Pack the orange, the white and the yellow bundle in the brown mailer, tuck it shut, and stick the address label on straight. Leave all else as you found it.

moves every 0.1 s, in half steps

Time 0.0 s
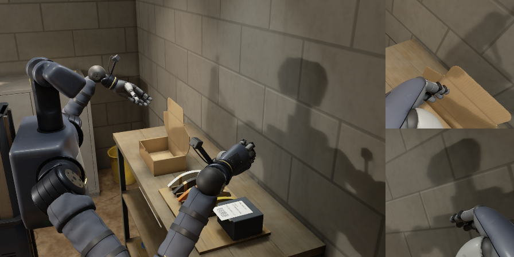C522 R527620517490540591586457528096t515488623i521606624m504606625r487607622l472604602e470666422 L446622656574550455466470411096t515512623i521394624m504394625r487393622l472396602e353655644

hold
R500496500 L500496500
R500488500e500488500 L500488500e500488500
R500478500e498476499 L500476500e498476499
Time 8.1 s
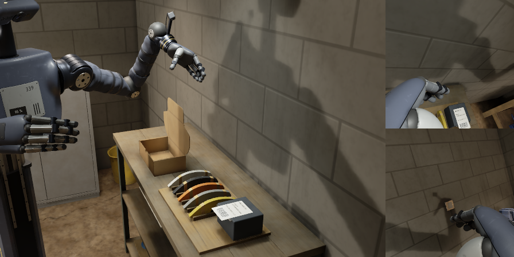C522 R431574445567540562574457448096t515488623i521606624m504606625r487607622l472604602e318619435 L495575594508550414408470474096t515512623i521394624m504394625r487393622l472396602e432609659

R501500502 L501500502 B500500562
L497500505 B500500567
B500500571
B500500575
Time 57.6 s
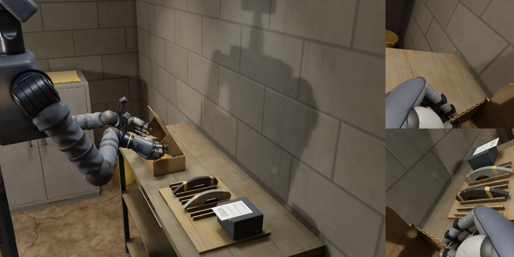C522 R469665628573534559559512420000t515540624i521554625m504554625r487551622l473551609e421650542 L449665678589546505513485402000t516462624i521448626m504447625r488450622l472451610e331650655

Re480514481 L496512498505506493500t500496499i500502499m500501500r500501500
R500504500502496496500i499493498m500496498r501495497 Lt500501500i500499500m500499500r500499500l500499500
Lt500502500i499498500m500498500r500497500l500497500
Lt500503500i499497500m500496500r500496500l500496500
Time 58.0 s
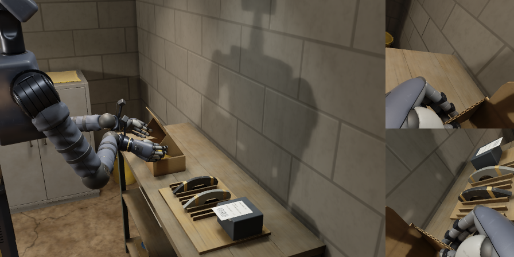C522 R469666627573530562562509422000t515540624i521554625m504554625r487551621l473551609e418651539 L448667678590543503510487401004t516464625i520445626m504445625r487449621l473449610e328651655

Lt500504500i500496500m500495500r500495500l500495500
Lt500505500i500489500m500492500r500489500l500485500
Li501490499m500493500r500491500l500488500
Li501495499m500496500
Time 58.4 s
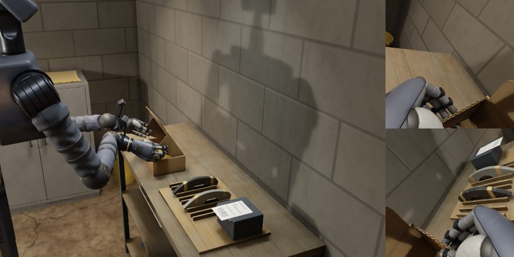C522 R469666627573530562562509422000t515540624i521554625m504554625r487551621l473551609e418651539 L449667678590543503510486401018t515469625i521435625m504437625r487438621l472436610e328651655

L499500502i500501500m501500500
Lm500501500
L497500503i500502500m500501500
L492500503t499504500i500497500m500496500r500496500l500496500
L476498496m500496500
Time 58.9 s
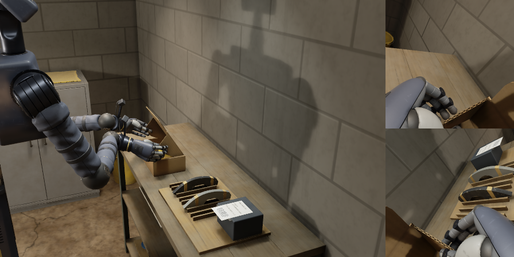C522 R469666627573530562562509422000t516540624i521554625m504554625r487551621l473551609e418651539 L448667678590543503510486401019t515470625i521437625m504437625r487437621l472434610e328650655

L457494489500502500500r500496500
L452482500502508505500t500510500i500490500m500490500r500490500l500490500
L458468517506514511500t500511500i500489500m500489500r500489500l500489500e454460555
L470456535511522515500m500492500e463440580
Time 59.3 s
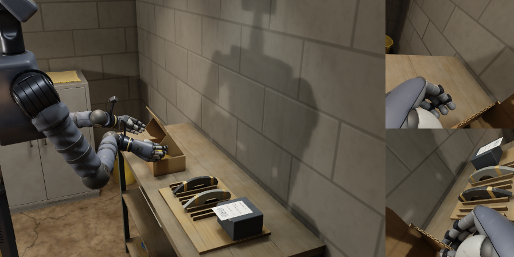C522 R469666627573530562562509422000t515540624i521554625m504554625r487551621l473551609e419651539 L439664678589546500506488401034t515477625i521429626m504429625r487428621l472426610e318646661

L480448544514526519500t500501500i500499500m500499500r500499500l500500499e473428588
L492444540514528519500t500506500i500494500m500494500r500494500l500494500
L504444528514528519500l500494500
L516442513513528521500m500495500
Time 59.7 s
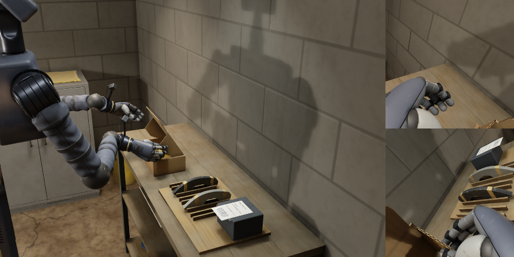C522 R469666627573530562562509422000t516540624i521554625m504554625r487551621l473551609e419651539 L436652686580559488486499401052t515486625i521420626m504419625r487419621l472416610e315631678

L523440503513528521500
L527442498513528521500
L529442497514528519500
L530442495514528519500
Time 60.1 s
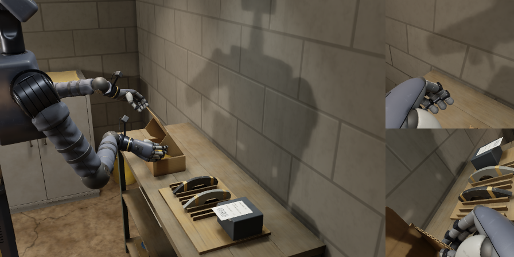C522 R469666627573530562562509422000t516540624i521554625m504554625r487551621l473551609e418651539 L440641685568571480468504405055t514488625i521418626m504418625r487418621l472416609e322621687

L530442495513530521500e548454530
Rt500517493 L531442493513530521500e552456526
L532446491514528519500e555464518
L534456481514528519500
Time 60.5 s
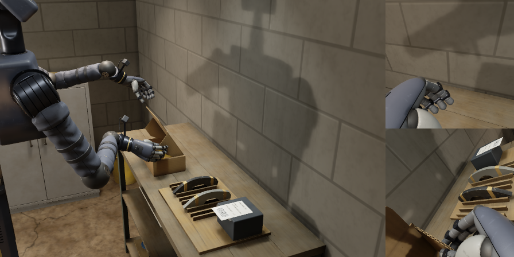C522 R469666627573530562562509422000t515540624i521554625m504554625r487551621l473551609e418651539 L447628683549583474445507417055t515488625i521418626m504418625r487418621l472416609e333612693

L536468469513528521500
L540482454513528521500
L545494443514528519500
L547504433514528519500
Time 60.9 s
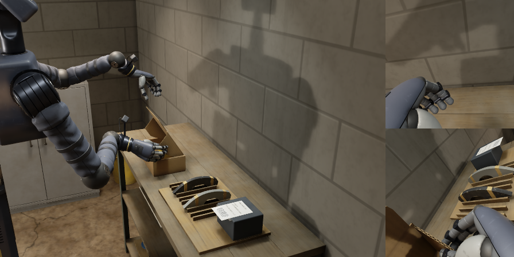C522 R469666627573530562562509422000t515540624i521554625m504554625r487551621l473551609e418651539 L455623674531592475428505431055t515488625i521418626m504418625r487418621l472416609e349609692

L548512425514526519500
L550518421514526519500
L550518421514528519500
L549516423514528519500e582482462
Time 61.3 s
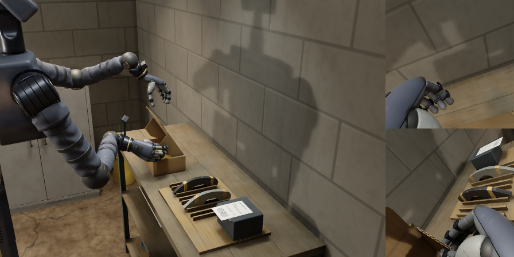C522 R469666627573530562562509422000t515540624i521554625m504554625r487551621l473551609e418651539 L465627658512597480415500448055t515488625i521418626m504418625r487418621l472416609e368607686

L546516426512526518500e579478461
L536514439509520515500
L526510457507514509500
L513504479505508504500
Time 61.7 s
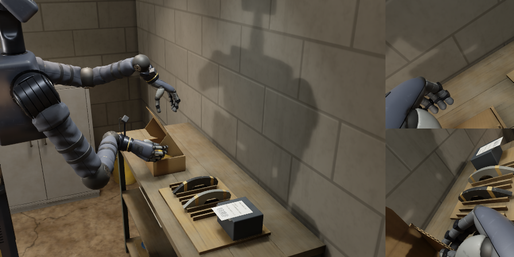C522 R469666627573530562562509422000t515540624i521554625m504554625r487551621l473551609e419651539 L472630644498599487408493462055t515488625i521418626m504418625r487418621l472416609e382604678

hold
L499500502
hold
hold
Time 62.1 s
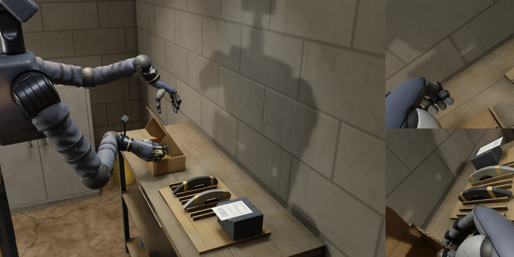C522 R469666627573530562562509422000t515540624i521554625m504554625r487551621l473551609e419651539 L473630644497599488407493463055t515488625i521418626m504418625r487418621l472416609e383604677

L491506496
L477518493500498500500
L470524490501498498500
Rt499517494m500496499r502494497 L468522489502500494500
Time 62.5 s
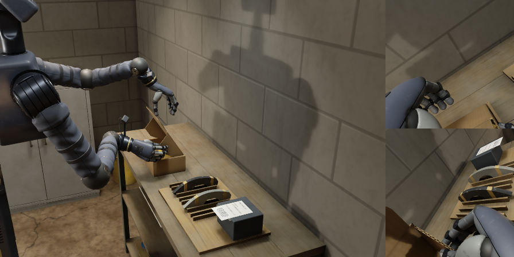C522 R469666627573530562562509422000t515540624i521554625m504554625r487551621l473551609e419651539 L469633642498599488408494462055t515488625i521418626m504418625r487418621l472416609e380606678

L469524487503500493500
L470528488504500491500
L476534490505500489500
L483542493505500489500t500503500
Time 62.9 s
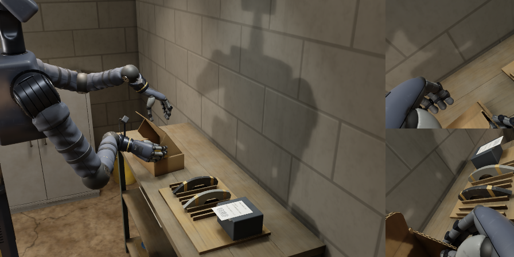C522 R468667628572530562563509423000t513539625i521552625m504554626r488552621l473551609e418652539 L463638640506599491407502462052t515485624i521418626m504418625r487418621l472416609e374611680

Rt502519493i500496498r501494497 L491548496505500489500t500504500
L499554497505500489500t500505500
Rt503518493 L506556502504500491500t499504500
Ri500496499 L513554505504500491500
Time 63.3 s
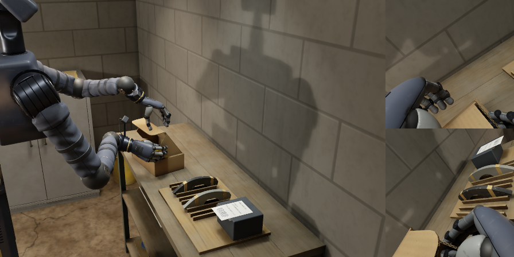C522 R469667628572530562563509423000t513540625i521553624m504554626r488552622l473551609e419652539 L463646640513599494408509462057t516490624i521418626m504418625r487418621l472416609e369617680

L516548509503500497500e496512494
R501498498t504518493 L519540508500500504500t499499500
L520536508494500515500t500498500
L520536508489500526500
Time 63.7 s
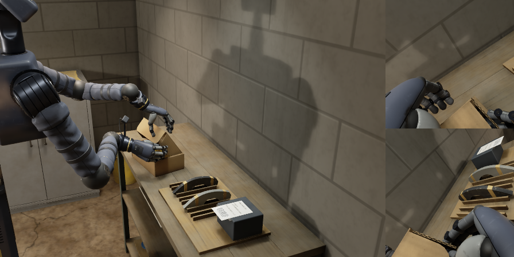C522 R469667627572530562563509423000t513540625i521552625m504554626r488552621l473551609e419651539 L466655641510599493407506463060t514492624i521418626m504418625r487418621l472416609e371618678

Rr501495497 L520534508489500528500t500496501
L517530507491500522500t500493501
Rt505518493 L510520506495500513500t500490501
Lt501487501
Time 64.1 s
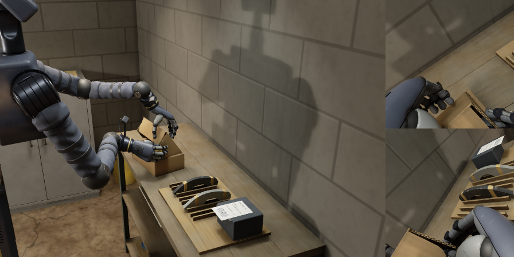C522 R469667627572529563563509423000t513540625i521552625m504554626r488552621l473551609e419651539 L469659642492599485408487463064t515497624i521418626m504418625r487418621l472416609e377616675

Rr500496498 Lt501485501
Lt500484500
Lt500484500
Rt505518493m501495497 Lt500484500
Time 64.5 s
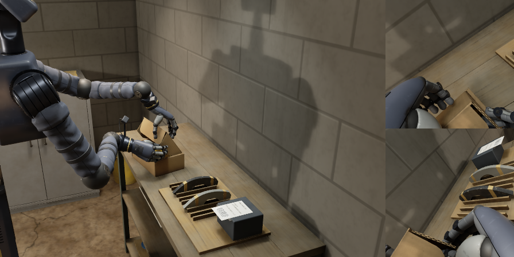C522 R469667627572529563563509423000t514540625i521553625m504554626r488552621l473551609e419651539 L469659642492599485408487463058t514491625i521418626m504418625r487418621l472416609e377616675

Lt501486499
Lt501490499
hold
Lt501495500
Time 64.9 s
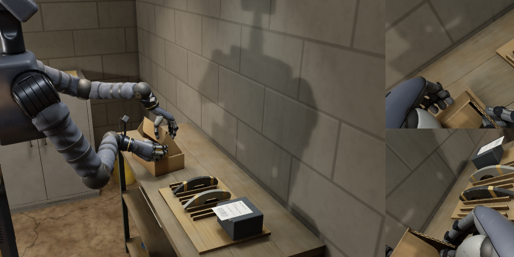C522 R469666628573529562563509423000t515540625i521553625m505554625r488552621l473551609e419651539 L469660642492599485408487463051t514483624i521418626m504418625r487418621l472416609e377616675

Rm500496498 Lt501496500
Rt502509497i500498499m500498499r500498499 Lt502497500
Rt500499500i500501500m500501500r500501500 Lt502498500
Rt500498500i500502500m500502500r500502500l500502500 Lt501498500
Rt500497500i500503500m500503500r500503500l500504500 Lt501499500
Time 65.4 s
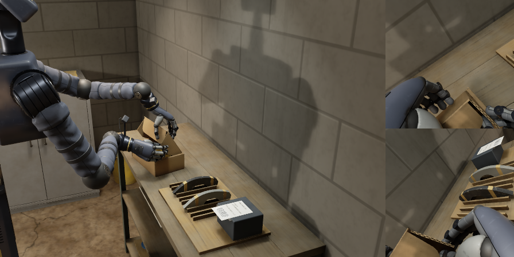C522 R469666627573529562563509423003t515538625i521555625m505556626r488554621l473552609e419651539 L469660642493599485408488463052t516485625i521418626m504418625r487418621l472416609e377616675

Rt500497500i500504500m500504500r500504500l500505500 Lt501499500
Rt500494500i500506500m500505500r500507500l498509500 Li500501500
Rm500503500r500506501l499508500 Lt500500499
Rt500497500l500506500
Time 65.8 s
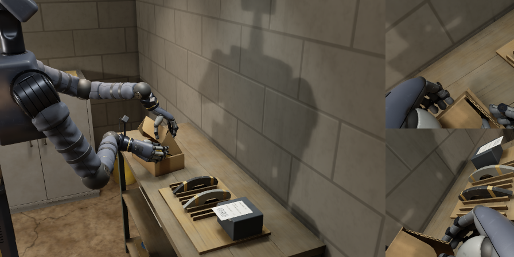C522 R469666627572529562563510423014t515532625i521560625m505561626r488561621l472562609e419651539 L469660642493599485408488463054t516487624i521418626m504418625r487418621l472416609e377616675

hold
Rr500501500 Lt499499500
R502500496
R504500491t500501500 Li501502500
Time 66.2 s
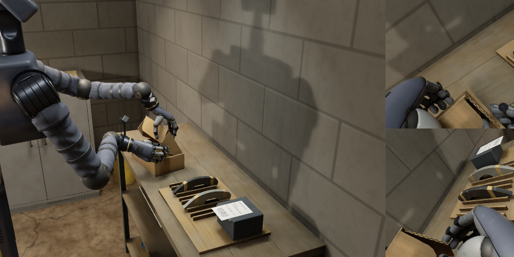C522 R469666627572530562563510423014t515532625i521561625m505561626r488562622l472563609e419651539 L469660642493599485408488463056t516489624i521418626m504418625r487418621l472416609e377616675

R492504484
R473508476 Lt499498501
R475506462t500495500i500505501m499505500r500505500l500505500 Lt498497501i500501499
R495498444
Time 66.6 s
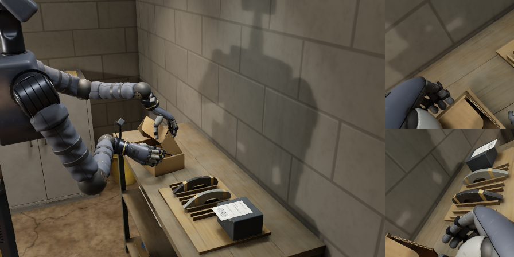C522 R465667620572530562563510423019t515530625i521564626m504564626r488564622l472566609e417653533 L469660642493599485408488463056t516489625i521418625m504418625r487418621l472416609e377616675

R518492425498500499500i500504500l500504500 L496506500503494497500
R535488410493498497500e499504409 L487510499506482492500
R539488406483494493500e484504403 L479514498508476486500
R533490410475490488500 L473514498508476486500i499503501
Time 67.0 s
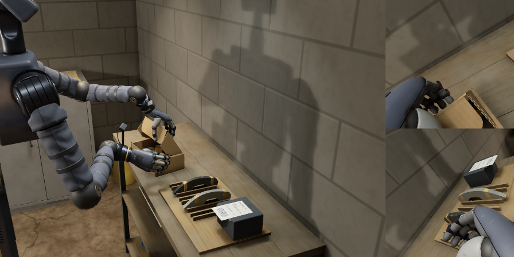C522 R472665600571533562565501424024t515527625i521566625m504566626r488567622l472568609e416654515 L467661642502599489413497451057t514488625i522417625m504416625r487418621l472416609e374619675

R526490420467490485500 L474518496509482482500i499503501m500501500r500503500l500503500
R525492428465490486500 L476524495514490477500t502494499i499504500m500503499r500505500l500505500
R524496432467488486500 L479528494516496476500t502493499i500505500r500501500e467524502
R524496432467488485500 L480530492516498476500i500504500m500503500r500501500
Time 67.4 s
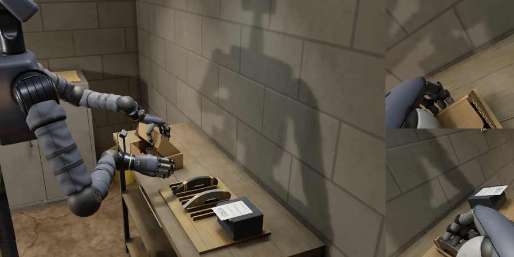C522 R477664584570541559571475434024t515527625i521566625m504566626r488567622l472569609e421649496 L463664641520598500417517447054t514487624i522418625m504417625r487418621l472420609e368624675

R522496429467490485500e528454425 L482532491517500475500r500501500
R525498428467490486500 L482534491517500475500t502496500r500501500
R530500428467488486500 L486536492516498476500t501498500i500502500m500501500
R531502429467488486500 L488536493516498476500t499500500i500501500m500500499r499500500
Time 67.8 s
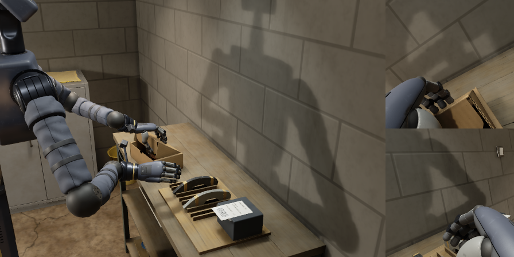C522 R483664568570547554572452449024t515527625i521566625m504566626r488567622l472569609e426638480 L460670639538591513423539450055t514487624i522418625m504417625r488418621l472421609e361631673

R531504429467488486500 L488528493t500501500i500498500m500498500r500498500l500498500
R532508427465490486500e519436443 L485516494497500503500t500499500i499500500m499500500r500499500l500499500
R535510426465490486500 L487506495489500517500t500499500i499500500m500499500r500499500l500498500
R537512426467488486500 L491500496482500527500t500501500i499500500r500499500l500497500e517482511
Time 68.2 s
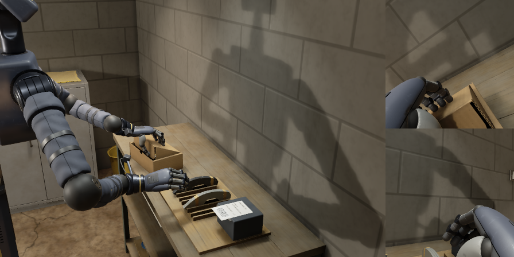C522 R490666552571553547569434470024t515527625i521566625m504566626r488567622l472569609e430624467 L458672638535593510421536450063t514490624i521413625m504411625r487414621l472419609e359633672

R537514425467488486500 L490496494480500533500t501509500i500493500m500494500r500493500l500490499e523476512
R539516425467488486500 L488498493479500535500t501506500i500498500m500499500r500497500l500492499e520480508
R540518423467490486500 L488504493482500529500t501509500i500493500m500494500r500492500l501492498e516486504
R543520422467490486500 L486512492485500522500t501503500i500496500m500498500r500495500l501497499
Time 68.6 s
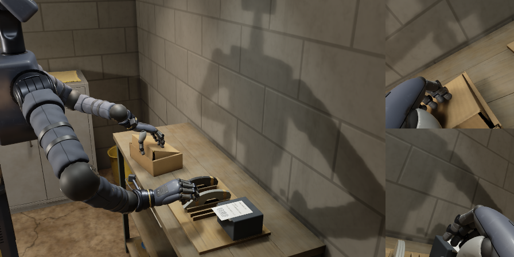C522 R499670535573556539563423494024t515527625i521566625m504566626r488567622l472569609e432612460 L455672636514599497416511447082t515500624i521405625m504402625r487406622l473408608e363628674

R543522422467488486500 L485516489490500513500t500503500i500494500m499497501r500494500l501497499
R542524424467488486500 L485520489i500499500m499501501r500499500l500498499
R536520433472490489500 L485524489t500501500i500502500m499504501r500501500l500498499
R529514449478494491500 L488528493500498500500m500508501
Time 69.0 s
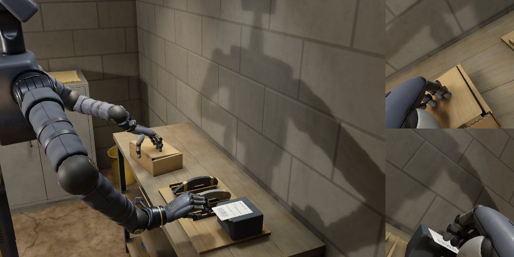C522 R508674519575558533555418518024t515527625i521566625m504566626r488567622l472569609e432606457 L452675634511599495416507446087t515501624i521404625m504395625r487404621l473406607e362629674

R517508470487496495500 L492524494m500510501
R506502490494498498500 L496514498500500500500m500510501l500500501
Lm500510501
Lm500511501l500499500
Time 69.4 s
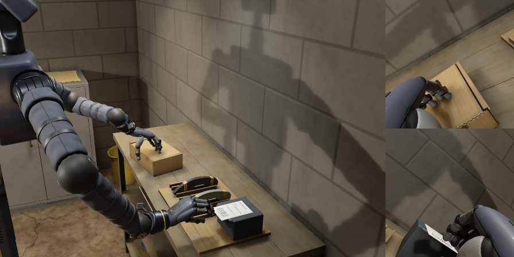C522 R509675517576558531553418522024t515527625i521566625m504566626r488567622l472569609e432605457 L452677634512599496416508446085t515501624i521405625m504398625r487404621l473406608e361631673

Lm500511501
R500500500 Lm500512501
Lt500499500i500501500m500509501r500501500l499500500
R514500503 L497492501497502501500t500495500i500506500r500505500l500503501
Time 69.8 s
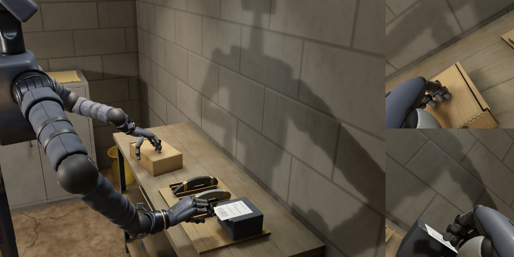C522 R509675517575558531553418522024t515527625i521566625m504566626r488567622l472569609e432605457 L451677633512599496416508446082t515501624i521406625m504402625r487405621l472405607e361631673

R532500511t500503500i500499500m500498500r500499500l500499500 L495468507m500506501r500505500
R543500516t500508500i500495500m500494500r500495500l500495500 L497454529497510492500t500495500i500505500m500505500r500505500l500504502
R543500516 L493460553496522483500t500496500i500505500m500505500r500505500l500510502e444460557
R530498512t500507500i500495500m500494500r500495500l500495500 L490470572496530479500t500496500i500506500r500505500l500509501
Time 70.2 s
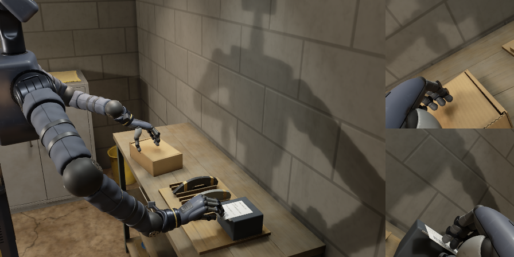C522 R518675520576558531553418522012t515534625i521562625m504561626r488562622l472564609e434609459 L450669641519598492411514456068t515495624i521413625m504411625r487412621l472414609e355626680

R510498508t500506500i500495500m500494500r500495500l500495500 L488476577494530478500t500496500i500505500m500505500r500505500
R501498503t500506500i500495500m500494500r500495500l500495500 L489480575495530476500t500496500i500505500m500505500r500505500l500504500
Rt500506500i500495500m500494500r500495500l500495500 L489482573496530477500t500496500i500505500m500505500r500505500l500505500
Ri500494500m501499499r500495500l500495500 L489482573496532477500t500496500i500505500m500505500r500505500l500505500
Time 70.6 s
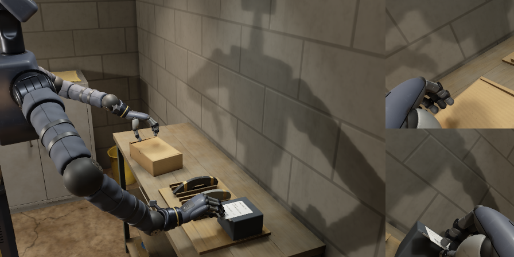C522 R519675520576558531553418522003t515538626i521556626m503557627r488556622l472558609e434609460 L448664657532593483407528477057t515490624i521420625m504417626r488418621l473421609e339616691

Rt500504499i500494500r500495500l500495500 L491484574494532478500t500496500i500505500m500505500r500505500l500505500
Rt501508497i499497499m501495498r500493500l500493500 L492486566493528480500t500496500i500505500m500505500r500505500l500505500
Rt501514495i499494497m500493498l500495500 L494486552496522483500t500496500i500505500m500505500r500505500l500505500
Rt502521492i499492496m500493498r500497499 L496488542497516486500t500496500i500505500m500505500r500505500l500505500
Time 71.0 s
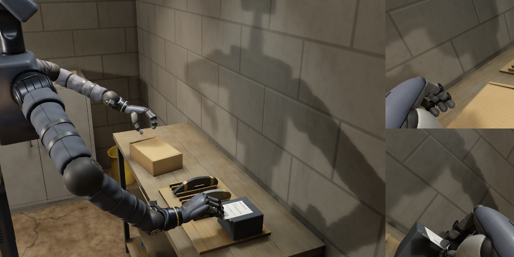C522 R519674520576557531553418522001t514539625i521554626m504555626r487552623l472551609e434609460 L447661670540587473409540494045t515485624i521426625m504423626r488424621l472427609e333601697

Rt502522491r501496498 L499488540497514486500t500495500i500505500m500505500r500505500l500505500
Rt503520492m500493497r501495498 L499490540496516488500t500495500i500505500m500506500r500505500l500505500
Rt502518493i499492496 L497494533497514490500t500495500i500505500m500506500r500505500l500505500
Rm500492496 L497498518500508496500t500495500i500505500m500506500r500505500l500505500
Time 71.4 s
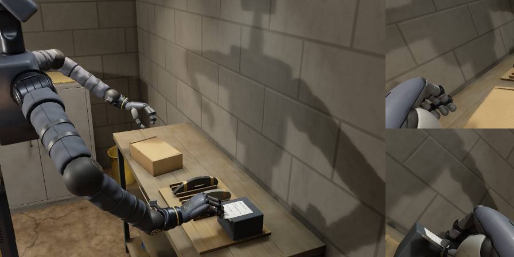C522 R519674520576557531552418522000t514542624i521554625m504555626r487552623l472550609e434609460 L446659678545583467412548502033t515479624i521433625m504431626r488431621l472433609e339587700

Rr501494497 Lt500495500i500505500m500506500r500505500l500505500
Lt500495500i500505500m500506500r500505500l500505500
Lt500495500i500505500m500506500r500505500l500505500
Lt500495500i500505500m500506500r500505500l500505500
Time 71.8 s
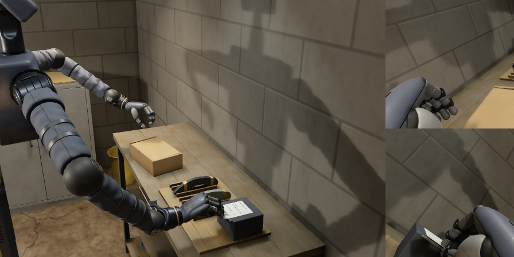C522 R519674520576557531552418522000t514541624i520554625m503555626r487552622l472550609e434609460 L446659678545583467412548502020t515473625i521439625m504438626r488437622l472440609e339586700

Lt500495500i500505500m500506500r500505500l500505500
L503500497t500494500i500505500m500506500r500505500l500505500
Lt500494500i500505500m500506500r500505500l501505500
Lt500494500i500506500m500506500r500505500
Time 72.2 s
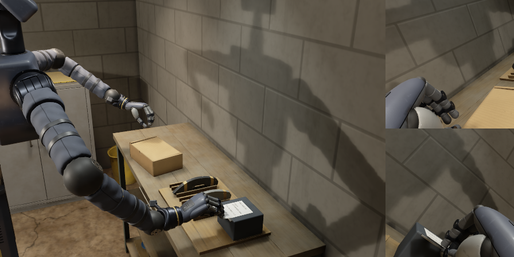C522 R519674520576557531552418522000t514541624i520554625m503555626r487552622l472550609e434609460 L446659677545583467412548502006t515466625i521445626m504446626r488444622l472446609e340586700

Lt500494500i500505500r500505500
Lt500494500r500505500
Lt500494500r500503500
R501496498 Lt500498499i500502499m500501499
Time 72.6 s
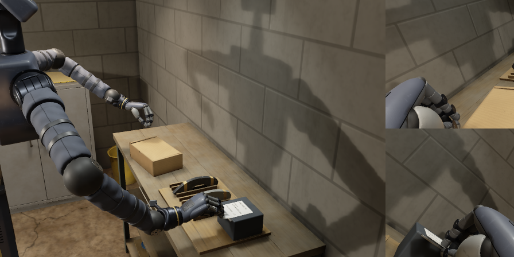C522 R519674520576557531552418522000t514542624i520554625m503555626r487552622l472550609e434609460 L446659677545583467412548502000t515460625i521448626m504449626r488449622l473447609e340586700

R503478499t501517494i500493498m501492496 Lt500493498i499504499m500502499
R508458501 Lt501488495i499507497m500504498
R511444505 Lt501490497m500503499
R511434511t501514494i500491496r501498499 Lt500497499i500503499m500501500
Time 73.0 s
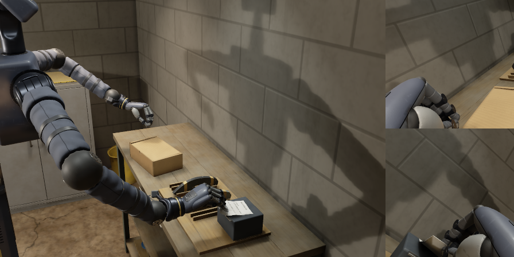C522 R521665521576558531553418522000t515544624i521555625m504553625r488547620l472550609e434603457 L446659677545583467412548502000t515458624i521449625m504451625r488449622l473447609e340586700

R510428517r500501501
R500424532
R481424553 Lt501497499
R464442572500498500500
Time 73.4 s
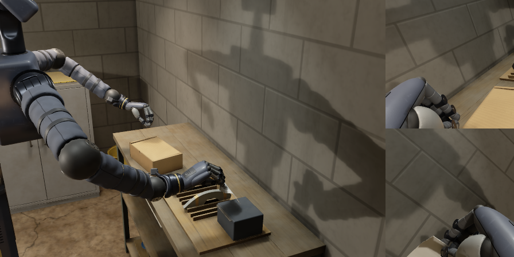C522 R519649530575558531554418522000t515543624i522554625m504553625r488548621l472550609e435595455 L447659677545583467412548502000t515459624i521449626m504451625r488449622l473447609e340586700

R453470589500496500500e510516513
R450490596501496498500e512542522
R449502598501494498500e513556531
R449506598e512562535
